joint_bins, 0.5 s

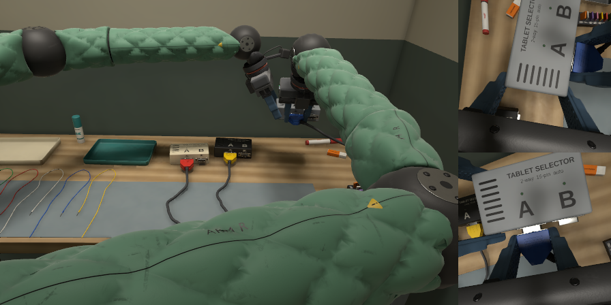R joints 87 38 -80 78 -99 73 11, 1010 -213 1035, 34 20 -92, 50 -87 0, 39. L joints 90 10 -88 58 -84 63 -15, 1034 -142 1035, 24 -43 -87, -88 -47 0, 70. Torso joints 654. Camera 218 -527 1399, 72 48 -50, 57 -82 3

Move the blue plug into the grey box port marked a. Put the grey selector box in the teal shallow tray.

128 127 128 126 128 128 127 1 128 128 128 128 128 128 128 138 128
